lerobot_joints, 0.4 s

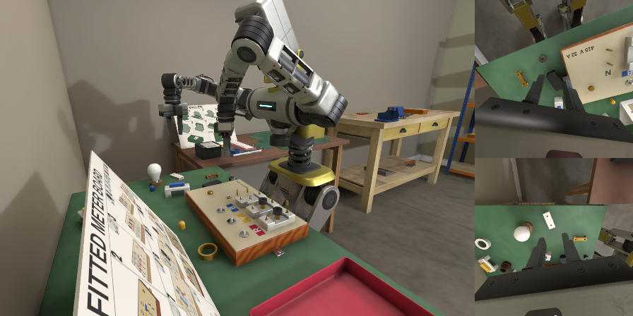R joints 126 64 -114 115 -73 92 125, 380 -279 1002, 0 -1 -100, -97 -24 0, 32. L joints 126 -2 -107 116 -61 61 -108, 246 -59 945, 0 1 -100, 53 85 1, 38. Torso joints 363. Base. Camera 621 705 1183, -46 -84 -29, -87 49 -2
{"right_j1.pos": 126.0, "right_j2.pos": 63.6, "right_j3.pos": -114.1, "right_j4.pos": 115.1, "right_j5.pos": -72.6, "right_j6.pos": 91.8, "right_j7.pos": 124.7, "right_grip.pos": 29, "left_j1.pos": 126.3, "left_j2.pos": -2.4, "left_j3.pos": -107.1, "left_j4.pos": 115.6, "left_j5.pos": -61.2, "left_j6.pos": 61.1, "left_j7.pos": -107.6, "left_grip.pos": 35, "t1.pos": 362.7, "forward.pos": 0.0, "left.pos": 0.0, "turn_left.pos": 0.0}

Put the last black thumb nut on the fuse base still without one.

{"right_j1.pos": 126.0, "right_j2.pos": 63.6, "right_j3.pos": -114.1, "right_j4.pos": 115.1, "right_j5.pos": -72.6, "right_j6.pos": 91.8, "right_j7.pos": 124.7, "right_grip.pos": 29, "left_j1.pos": 120.1, "left_j2.pos": -14.2, "left_j3.pos": -113.7, "left_j4.pos": 114.8, "left_j5.pos": -71.8, "left_j6.pos": 51.8, "left_j7.pos": -107.8, "left_grip.pos": 35, "t1.pos": 362.2, "forward.pos": 0.0, "left.pos": 0.0, "turn_left.pos": 0.0}
